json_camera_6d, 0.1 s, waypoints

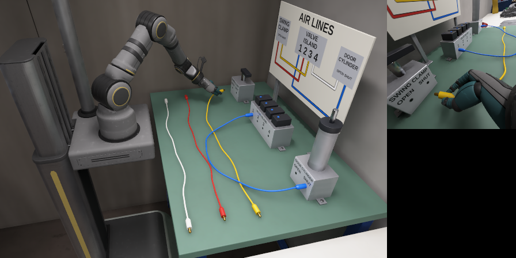R 123 -180 1299, 62 21 76, 43 72 -55, 4, tips 13 28 104, 14 50 106, 6 38 52. Base. Camera 655, 0 -82 -58
{"arm": {"position": [0.123, -0.180, 1.299], "rotation": [0.658, -0.664, -0.356, 0.430, 0.719, -0.546], "gripper": 0.004, "thumb": [0.013, 0.028, 0.104], "index": [0.014, 0.050, 0.106], "middle": [0.006, 0.038, 0.052]}, "base": [0.000, 0.000, 0.000]}

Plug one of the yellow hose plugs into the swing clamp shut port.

{"arm": {"position": [0.139, -0.177, 1.299], "rotation": [0.687, -0.572, -0.448, 0.269, 0.773, -0.575], "gripper": 0.000, "thumb": [0.015, 0.037, 0.101], "index": [0.015, 0.040, 0.103], "middle": [0.006, 0.037, 0.053]}, "base": [0.000, 0.000, 0.000]}
